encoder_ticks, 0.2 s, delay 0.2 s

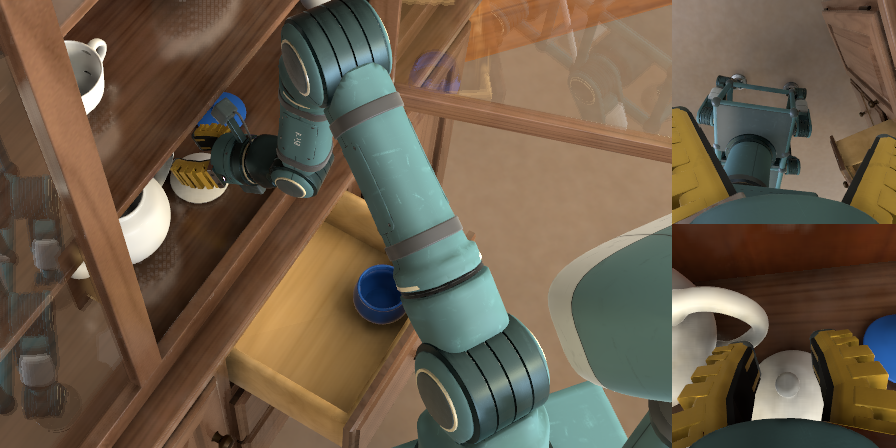R joints 78 36 -5 116 142 55 5, 243 -704 769, 61 -63 -47, -72 -70 0, 37. L joints -34 37 -1 106 -21 50 49, 461 -61 932, 0 0 -100, 0 -100 0, 87. Torso joints 19. Camera 365 183 2094, -18 -47 -87, -94 33 1
2931,2457,1991,3372,3662,2678,2110,37,1658,2467,2035,3256,1809,2620,2602,87,19

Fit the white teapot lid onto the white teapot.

2925,2463,1988,3367,3664,2656,2110,36,1658,2468,2036,3255,1809,2620,2602,87,19
